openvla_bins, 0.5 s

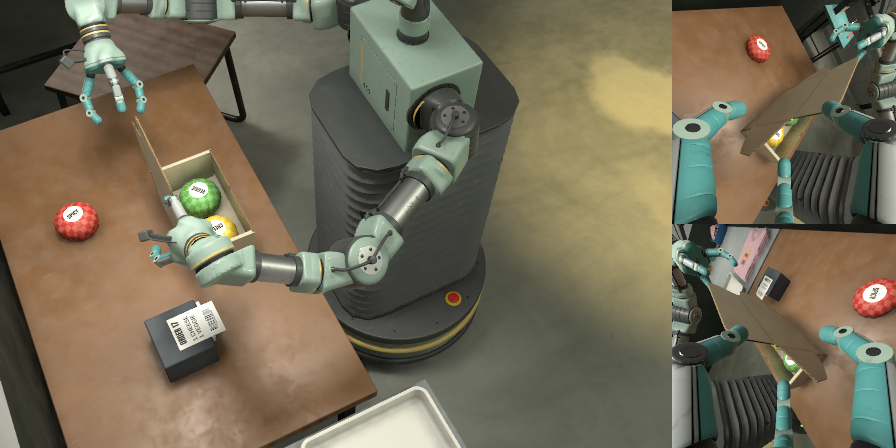R -459 -241 1709, 29 96 7, -32 3 95, 89, tips 0 -53 147, 46 26 147, -45 26 147. L -304 8 1540, -44 -23 87, -21 -91 -35, 95, tips 0 56 147, 48 -28 147, -48 -28 147. Base. Camera 1553, 0 -56 -83

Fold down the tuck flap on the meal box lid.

145 166 113 125 118 127 161 128 128 128 128 128 128 128 128 128 104 100 157 122 126 138 156 128 128 128 125 130 128 131 130 128 128 128 128
